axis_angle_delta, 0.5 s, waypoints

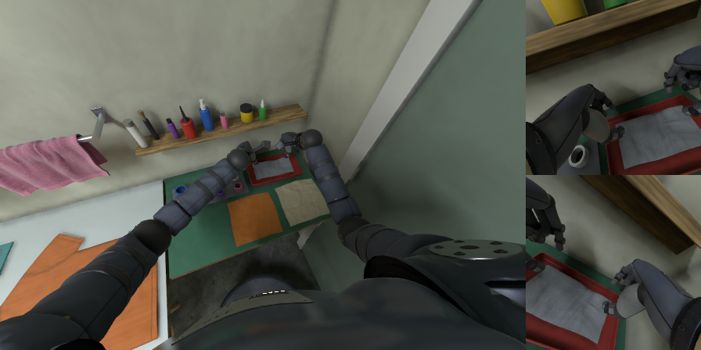R 641 -237 75, 14 8 -99, 99 6 15, 23, tips 15 21 124, 15 73 125, 6 44 74, -10 41 66, -22 39 59. L 636 -100 76, 18 -39 -90, -98 -13 -14, 23, tips 15 -21 125, 15 -73 126, 6 -44 74, -10 -41 66, -21 -39 60. Base. Camera 122 -17 652, 58 -14 -81, -23 -97 0

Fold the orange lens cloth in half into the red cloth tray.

right position: -0.4 0.2 0.5; rotation: -0.07 -0.82 -0.57 0.2; thumb: 0.0 0.0 0.0; index: 0.0 0.0 0.0; middle: 0.0 0.0 0.0; ring: 0.0 0.0 0.0; little: 0.0 0.0 -0.1
left position: -0.5 0.1 0.5; rotation: 0.15 -0.94 0.30 1.1; gripper: 2.3; thumb: 0.0 0.0 0.0; index: 0.0 0.0 0.0; middle: 0.0 0.0 0.0; ring: 0.0 0.0 0.0; little: 0.1 0.0 -0.1
base: 0.0 0.0 -0.1
